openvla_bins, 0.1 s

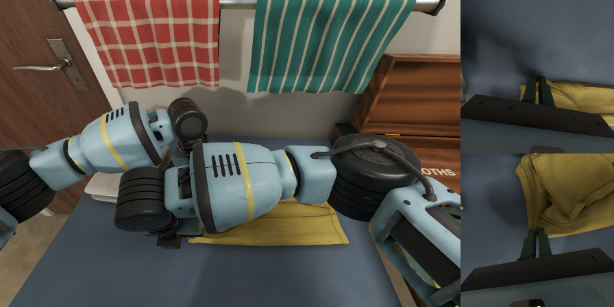R -96 180 444, 11 56 82, 99 -3 -11, 7. L -68 83 540, 9 74 67, 99 -3 -10, 7. Base. Head 3 46. Camera 1240, 0 -70 -72

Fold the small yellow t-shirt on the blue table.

127 125 124 128 127 129 18 127 124 123 128 126 130 5 128 128 128 128 128
